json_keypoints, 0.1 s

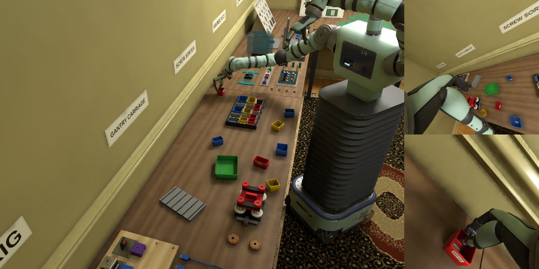R 490 -630 35, 0 0 -100, 68 -73 0, 0, tips 13 32 105, 20 45 106, 6 45 106. L 468 -10 514, 0 1 -100, -100 0 0, 81, tips 13 10 103, 18 -89 104, 3 -90 105. Base. Camera 1332 927 985, -33 -73 -59, -89 45 -4
{"right": {"points": [489.8, -630.5, 154.9, 483.0, -622.8, 34.9, 496.7, -637.6, 34.9], "thumb": [12.6, 32.2, 105.4], "index": [20.4, 45.3, 105.9], "middle": [6.0, 44.6, 106.2]}, "left": {"points": [468.8, -10.2, 633.8, 418.1, -9.6, 514.0, 518.7, -9.5, 513.7], "thumb": [12.7, 10.3, 103.3], "index": [17.8, -89.0, 104.3], "middle": [3.4, -89.5, 105.2]}, "base": [0.0, 0.0, 0.000]}

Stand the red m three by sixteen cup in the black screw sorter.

{"right": {"points": [489.8, -630.9, 155.2, 483.0, -623.2, 35.2, 496.7, -637.9, 35.1], "thumb": [13.6, 40.7, 102.3], "index": [19.3, 42.9, 104.3], "middle": [4.9, 41.2, 103.6]}, "left": {"points": [468.7, -10.3, 633.7, 418.1, -9.7, 513.9, 518.7, -9.5, 513.6]}, "base": [-0.1, -0.1, 0.000]}
